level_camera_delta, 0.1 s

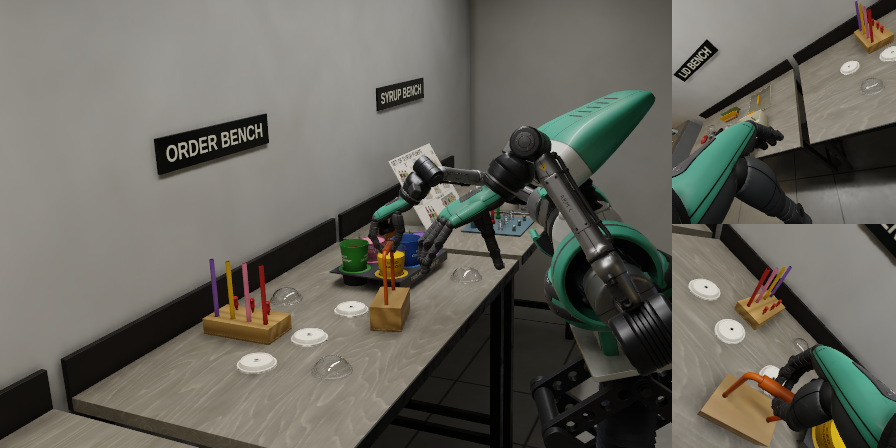R 105 552 1817, 0 100 0, -97 0 25, 13, tips 15 34 123, 23 62 124, 7 63 124, -10 40 60, -21 40 54. L 188 385 1159, 0 100 0, 99 0 -13, 96, tips 15 12 123, 21 -106 124, 4 -106 125, -13 -107 122, -28 -104 102. Base. Camera 751, -1 26 97, 100 5 0

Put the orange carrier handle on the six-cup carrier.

R500498500500500500487t501513495i499494498m499495498r500501498l500500499 L500500500 B500500500
